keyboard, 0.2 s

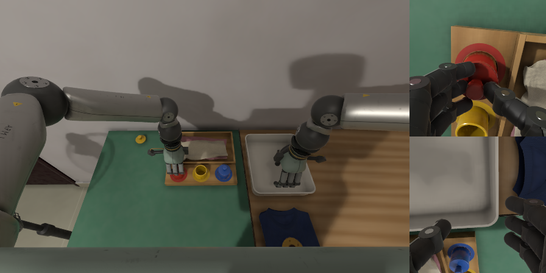R 275 626 283, -1 100 0, 1 0 -100, 59, tips 0 -39 145, 23 38 147, 0 38 146, -23 37 146. L -116 712 346, 0 100 -10, -2 10 100, 15, tips 0 15 144, 23 -12 146, 0 -18 147, -23 -12 146. Base. Camera 799, 0 82 58, 100 0 0

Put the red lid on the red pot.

L> r1 s1 thumb 0 4 1 middle 0 -7 2
